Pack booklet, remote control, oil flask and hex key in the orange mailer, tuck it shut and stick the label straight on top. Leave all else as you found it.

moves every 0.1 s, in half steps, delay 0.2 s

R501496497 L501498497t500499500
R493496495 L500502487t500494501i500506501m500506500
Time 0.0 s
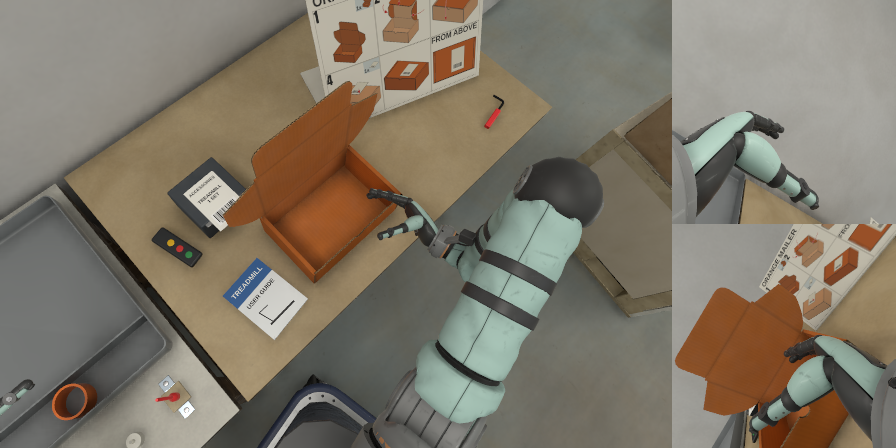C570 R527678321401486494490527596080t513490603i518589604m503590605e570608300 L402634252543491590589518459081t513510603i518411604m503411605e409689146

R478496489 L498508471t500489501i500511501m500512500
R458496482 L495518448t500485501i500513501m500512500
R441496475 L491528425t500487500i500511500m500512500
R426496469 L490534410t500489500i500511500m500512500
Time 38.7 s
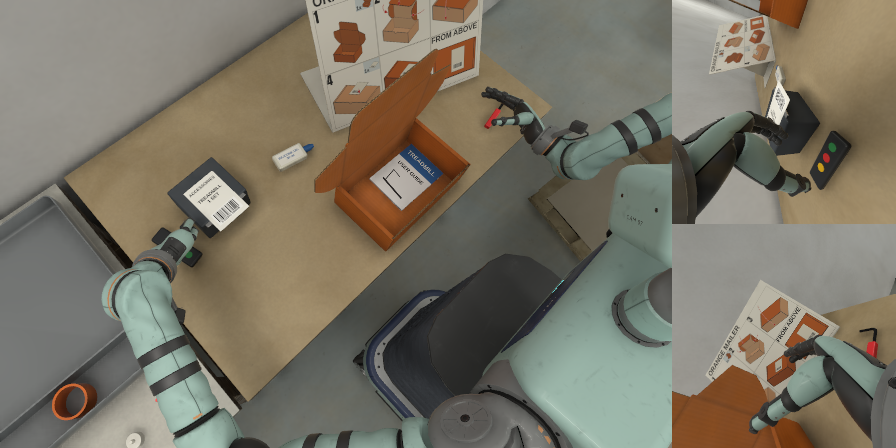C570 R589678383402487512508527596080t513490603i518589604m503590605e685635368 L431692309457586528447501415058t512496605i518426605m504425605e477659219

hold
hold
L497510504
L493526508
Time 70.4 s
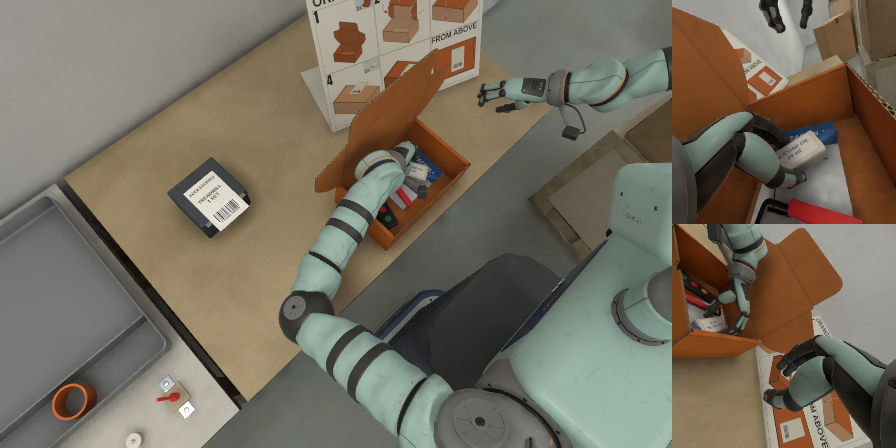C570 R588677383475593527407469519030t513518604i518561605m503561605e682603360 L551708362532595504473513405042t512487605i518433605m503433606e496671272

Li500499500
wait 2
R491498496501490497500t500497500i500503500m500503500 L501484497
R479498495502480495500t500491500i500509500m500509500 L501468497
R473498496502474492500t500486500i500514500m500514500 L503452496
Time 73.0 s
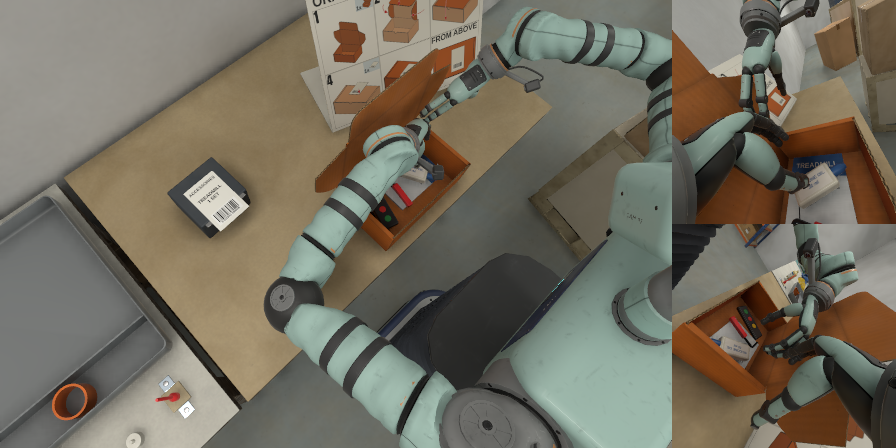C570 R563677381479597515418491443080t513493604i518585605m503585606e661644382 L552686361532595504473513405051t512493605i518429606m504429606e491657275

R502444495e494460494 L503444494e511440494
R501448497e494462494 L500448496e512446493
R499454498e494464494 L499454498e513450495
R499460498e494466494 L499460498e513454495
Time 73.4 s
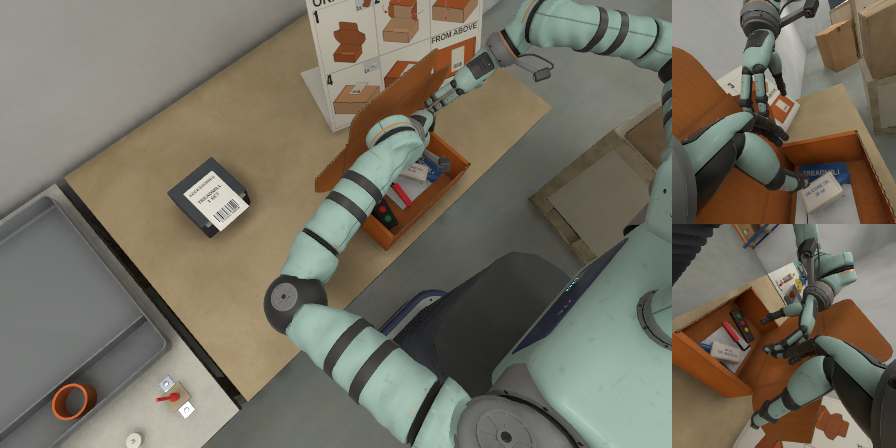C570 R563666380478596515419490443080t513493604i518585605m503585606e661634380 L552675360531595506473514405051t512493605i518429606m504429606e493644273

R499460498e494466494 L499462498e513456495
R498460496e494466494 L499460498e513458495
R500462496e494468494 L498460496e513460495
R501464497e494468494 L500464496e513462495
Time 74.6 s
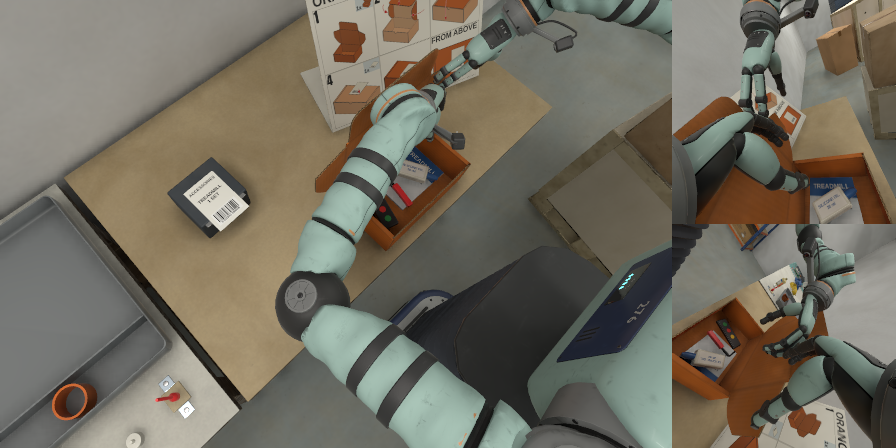C570 R562652381478596515419490443080t513493604i518585605m503585606e660620377 L551660361532595505473514405051t512493605i518429606m504429606e498627270

B491482501
R508496498500500500500 B485469503
B482461504
B481460503
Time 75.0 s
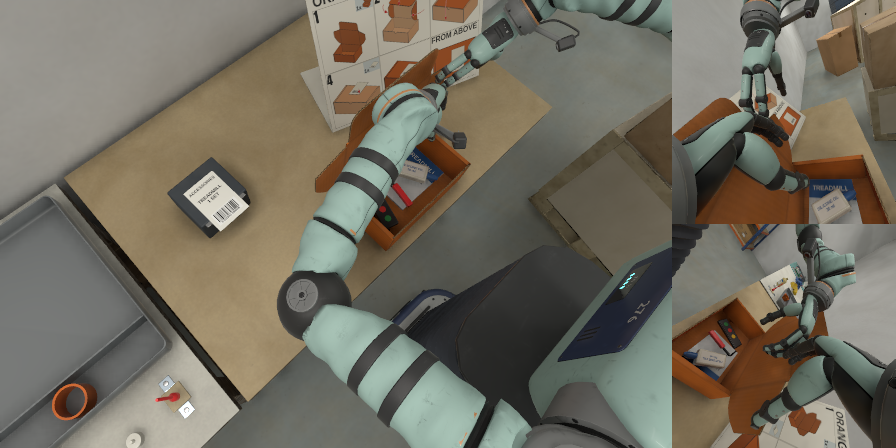C570 R564651381479597515419491443080t513493604i518585605m503585606e664620378 L553660361533594505474515405051t512493605i518429606m504429606e502627272

B484466502
B491479501
hold
hold
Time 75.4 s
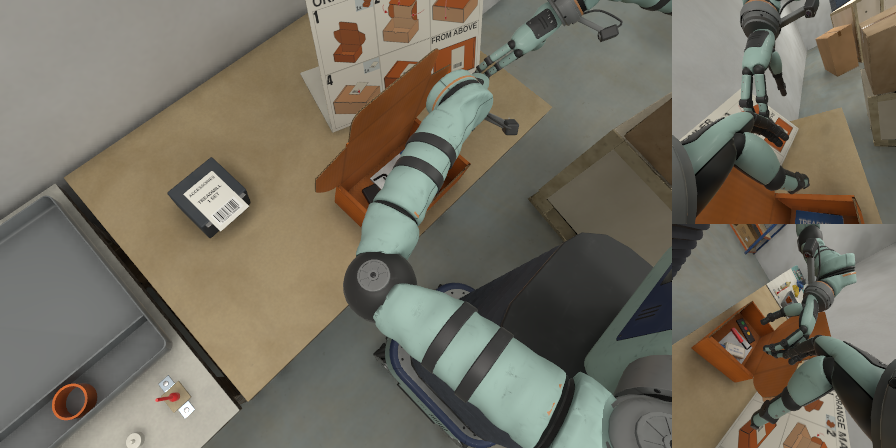C570 R585651388477596514419490442080t513493604i518585605m503585606e680620384 L574660368531595505474514404051t512493605i518429606m504429606e519627276

R487496493
hold
hold
hold
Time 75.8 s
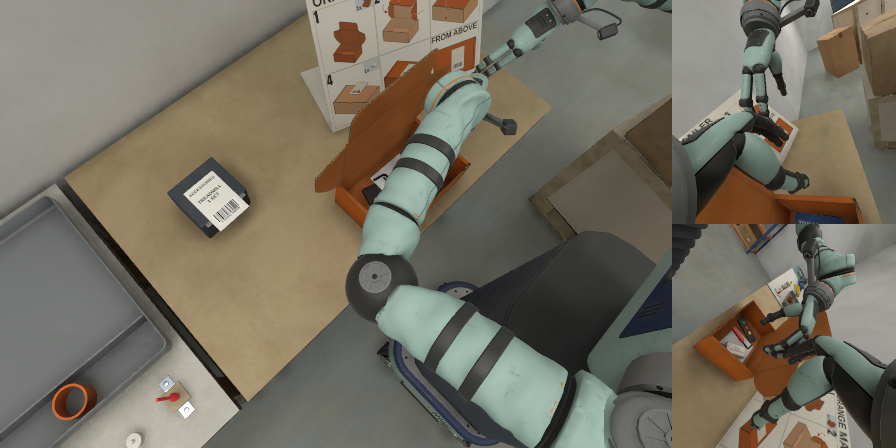C570 R582651387479597515419491442080t513493604i518585605m503585606e681620386 L571660367532594506475514404051t512493605i518429606m504429606e521627276

hold
hold
hold
hold
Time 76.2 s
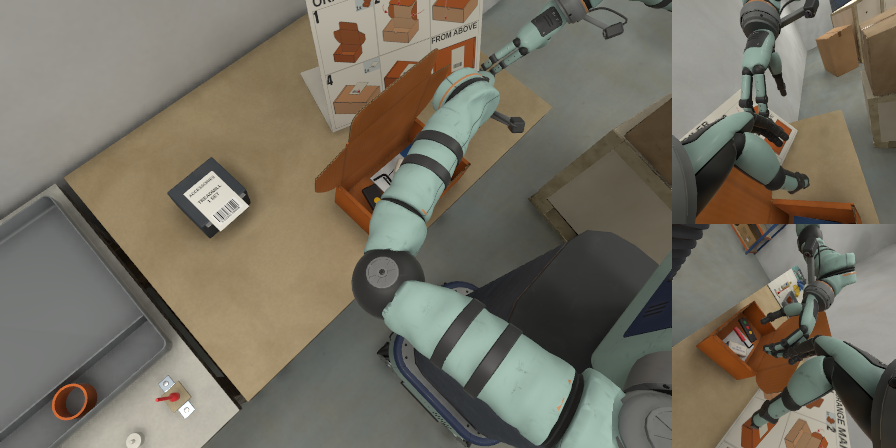C570 R585651388478596515419490442080t513493604i518585605m503585606e682620385 L574660368531595505474514404051t512493605i518429606m504429606e521627277

R491486496501490497500 L495490482502508504500t500506500i500494500m499494500
R482476496502480495500 L488484465502516508500t500511500i500489500m499487499
R469472494503474494500 L478480451503524510500t500513499m500485499
R462470493505470493500 L469476442504532512500i500492500m500491500
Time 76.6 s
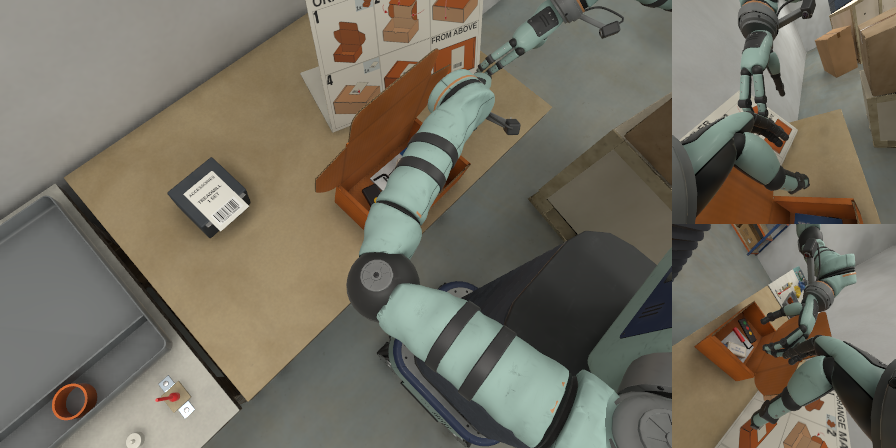C570 R582650388479597514422492438080t513493604i518585605m503585606e677620386 L572659365530595505470514406058t512495605i518425606m503426606e519626275

R461474491504468491500 L462476439505534513500t500505500i500495500
R463482490504468491500 L462476439505534513500
R464488492504468491500 L461478444505534513500
R465494494504468491500 L457480450502534512500
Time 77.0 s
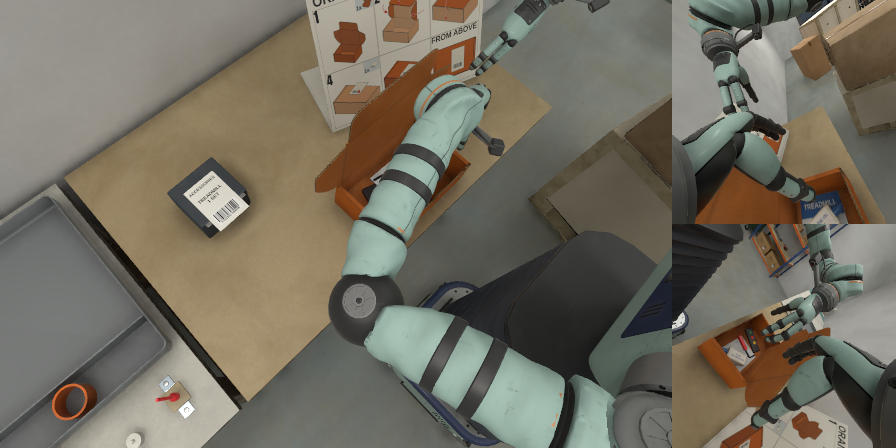C570 R575645387481598512436497423080t513493604i518586605m503585606e666618388 L566655355523597503451514414080t512506604i518415606m503414605e514624268

R465502494504468491500 L450484454502534512500
R464510492504470491500 L444486460505534513500
R462518493505470493500 L438488465505536513500
R464522492505470493500 L432490471503536514500
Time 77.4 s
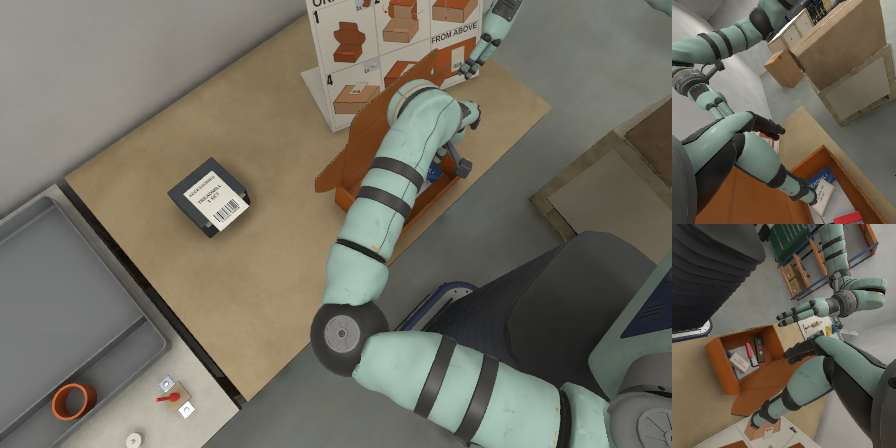C570 R567645386486598510458503409080t513493604i518586605m503585606e650615388 L556652344514599502430511429080t512507604i518414605m503414606e509621260

R469522494505472493500 L426494476503534514500
R477520495503478494500 L422496483503532514500
R488510495503488496500 L417500490503532514500
L411502496504534516500
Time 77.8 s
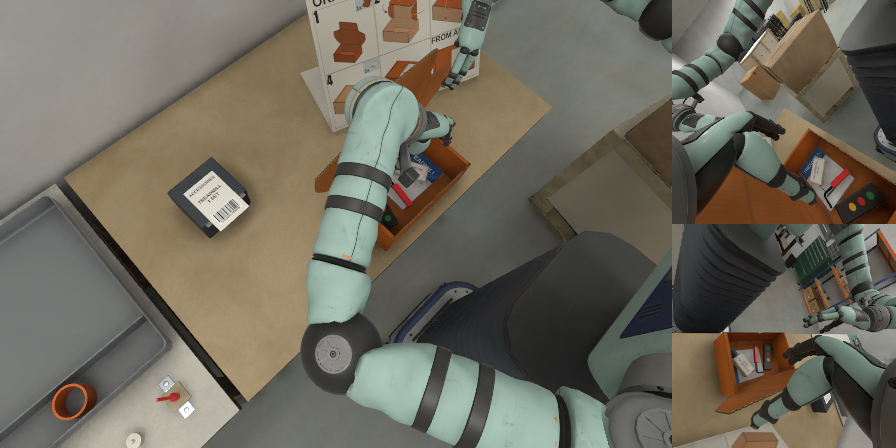C570 R559651385490599510482508402080t513493604i518586605m503585606e632615383 L538650338503600504412504453080t512507604i518414605m503414606e507619257

L410504498506534515500
L416504500505530513500
L434502500502524512500
L453500498500516509500
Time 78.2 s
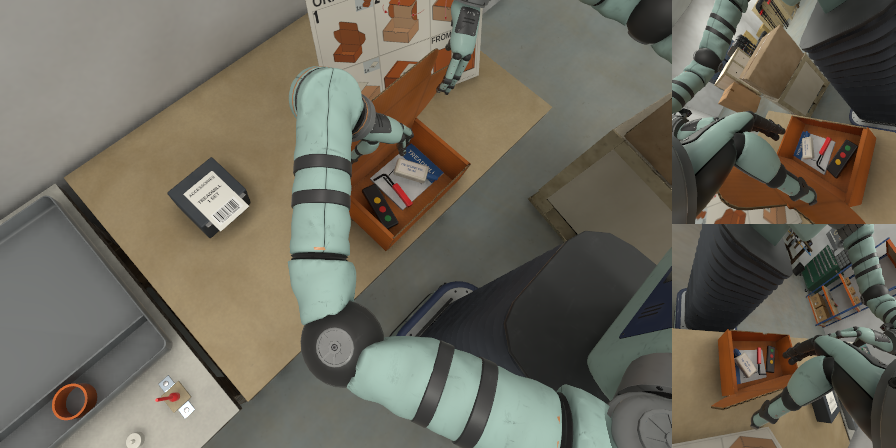C570 R558652385491599510485509401080t513493604i518586605m503585606e631615382 L521651337495600508403498474080t512507604i518414605m503414606e508617259

L476498497501508506500
hold
hold
hold
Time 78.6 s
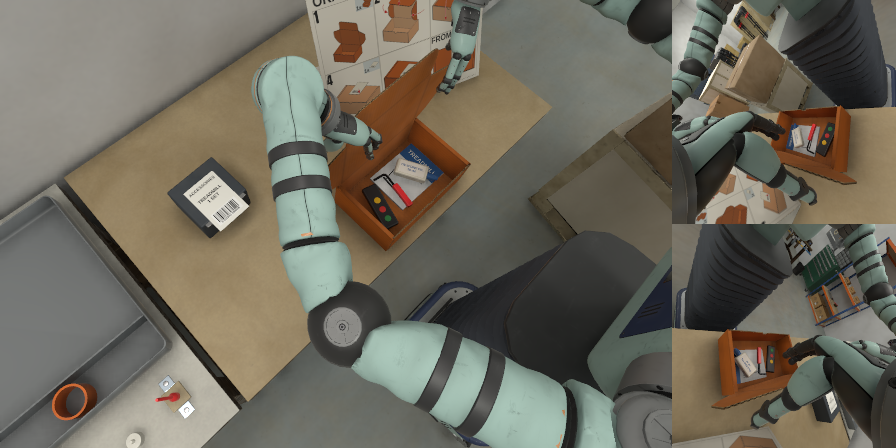C570 R558652385491599510485509401080t513493604i518586605m503585606e631615382 L509652337491599510401492487080t512507604i518414605m503414606e509614263

hold
R502498499 L502498499
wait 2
R496510505 L495512503
R487528509 L489528508
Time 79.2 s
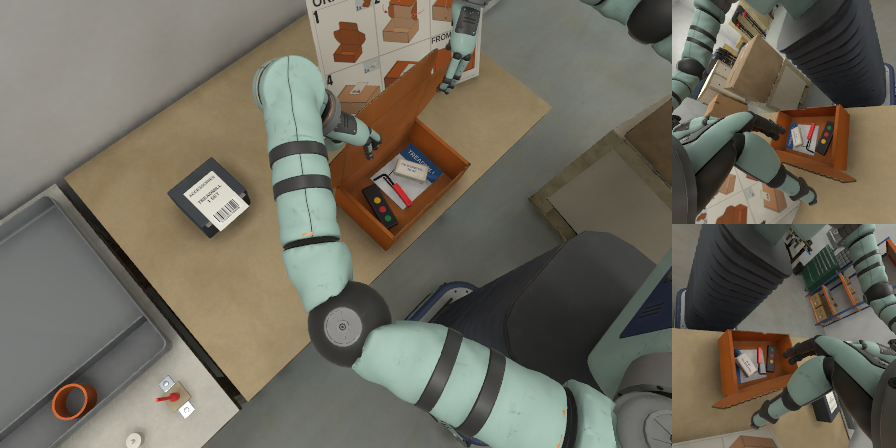C570 R558652385491599510485509401080t513493604i518586605m503585606e631615382 L509652338490599510401492487080t512507604i518414605m503414606e509614264

R487542509 L489544508
R491550505 L491552505
R497550499501504502500 L497548499500496500500
R501540497501510502500 L504538498502490499500
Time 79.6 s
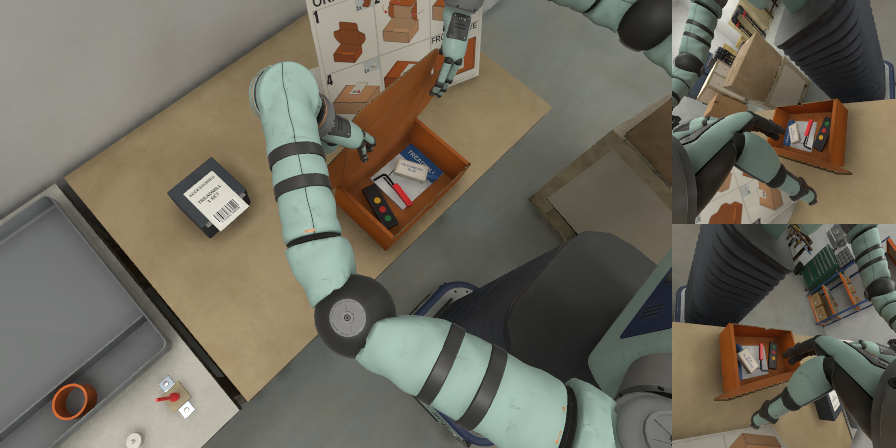C570 R555660387491599510485508401080t513493604i518586605m503585606e627619379 L507660339490599510401492487080t512507604i518414605m503414606e512619267

R503522494499522503500 L507520496504480498500
R502502492497532504500 L508502498504468498500
R503494494496536505500 L508494498504464498500
R502496492496536505500 L507496496505464497500
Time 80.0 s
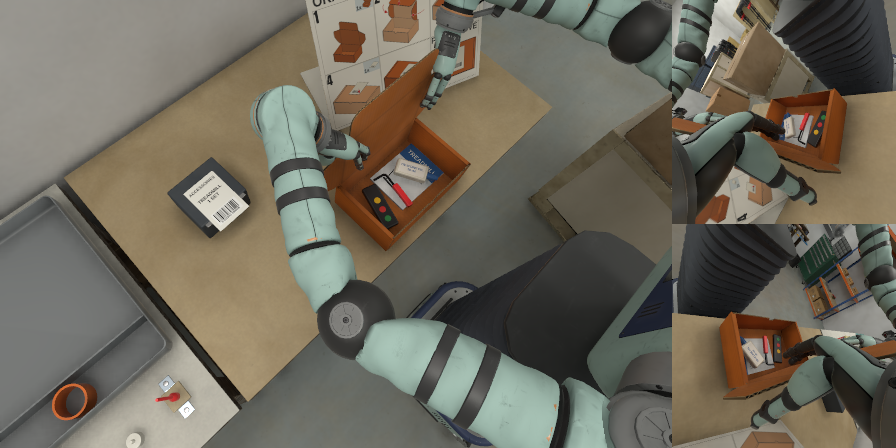C570 R555668387491599510473508404080t513493604i518586605m503585606e631624380 L507667340491599510403493475080t512507604i518414605m503414606e511624263

R501496493496536505500 L506496499504464495500
R501494493496536505500 L506494499504464495500
R502494492496536505500 L508496498504464495500
R502494492497536504500t501502501m500501500 L510494497504464495500t501499501i500501500m500501500
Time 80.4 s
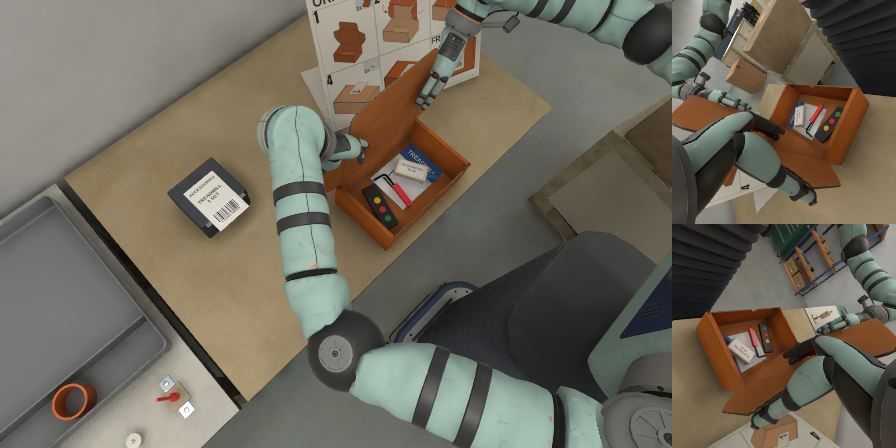C570 R555667385491599510447504415080t512492604i518586605m503585606e639627383 L508667340490599510414496449081t512507604i518414605m503414606e508626255

R505494488497536504500t501506502i500497501m499499500 L513494495504462495500t501494502
R505494484496536505500t502511503i500494502m499497500 L515496494504462495500t502487503i500504501m499503500
R506496481496536505500t502516503i500490502m499496500 L518496495505464497500t502481503i500506501m499504500
R506494481497538506500t502517502i500490501m499496500e531498506 L519494494505464497500t502482502i500506501m499504500
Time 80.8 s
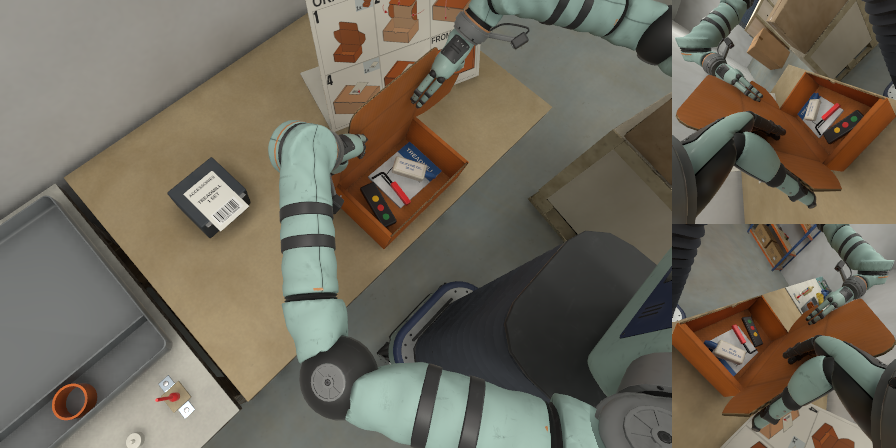C570 R555666384491599511429501430080t511493604i518585605m505585606e645628384 L510666339490599510429500430079t511508604i518417606m505415606e507627249

R505494479497538506500m499497500 L520494496504464495500m499503500
R502496478496536505500t501510500i500496500m499497500 L521494498504464495500t501491500i500501500m499503500
R500496479495536503500i500497500m499497500 L521496500504462495500t501494499
R498496479497534504500t502505499m499498500 L522496502504464495500t502495499i500499499m500502500
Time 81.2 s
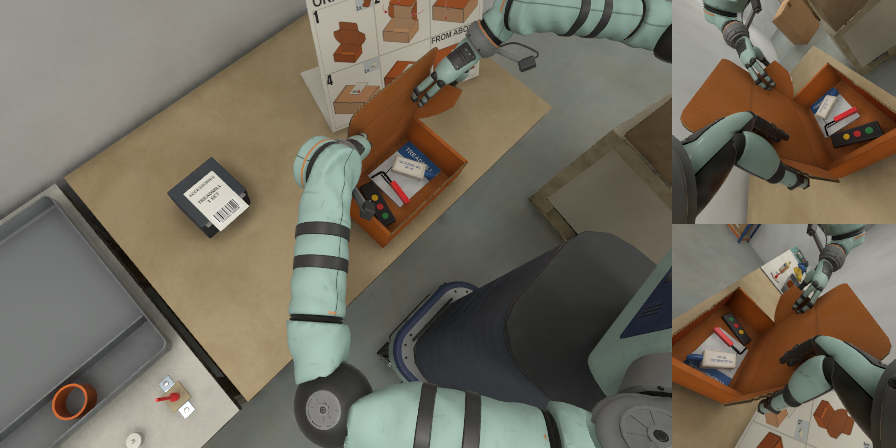C570 R556666380490599510410496456054t511509607i518573607m504579606e653627386 L514666339490599510454504411054t512490607i518428608m504420606e505627241

R496496480499528503500t502504499i500497499m499498499 L522496502504474498500t502496499i500499499m500502500e498496501
R496496480498518501500t502504499i500497499m500498500 L520496503502482499500t502496499i500500499m500502500
R496496480498508501500t502506499i500496499m500497500 L520496503t503488497i500507497m500510499
R497496481t503513497i500488498m500489499 L518496504i500506496
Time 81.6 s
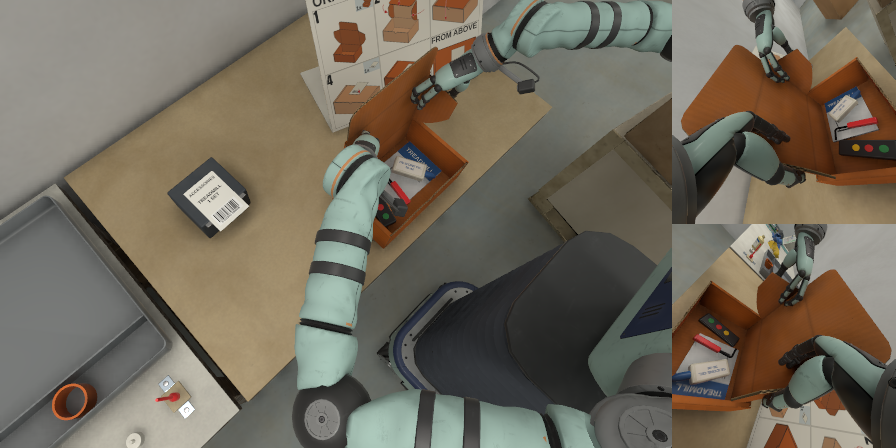C570 R555666376490599510403493476046t511514606i518570607m504575606e654628386 L518666339490599510474508404046t511486606i517431609m504423606e505627240

R498498483500498500500t503511497i500490498m500488499 L518496504500502500500i500505496m500508499
R498496483500494500500t502500500i500497500m500499500 L517496502500506500500t500503500i500504498m499501500
R499496485502490499500i500498500m500499500 L513496500498510501500i500504500m499505500
R501496490502486499500m500496500 L508496498498514501500
